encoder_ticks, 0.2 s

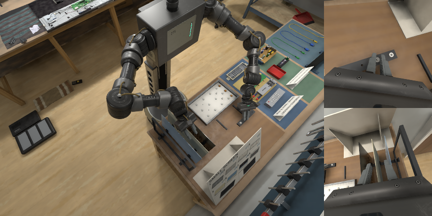R joints 104 49 -112 123 -60 -38 -23, 578 -304 254, 67 1 -75, 1 -100 0, 36. L joints 71 24 -105 70 -20 -17 -84, 708 134 41, 58 -34 -74, -50 -87 0, 12. Torso joints 855. Base. Camera 689 -577 1121, -36 26 -90, 64 77 -3
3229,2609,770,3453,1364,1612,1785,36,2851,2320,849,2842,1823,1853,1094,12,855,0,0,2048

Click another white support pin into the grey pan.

3229,2610,770,3454,1363,1612,1786,36,2870,2338,859,2908,1796,1812,1117,0,855,0,0,2048
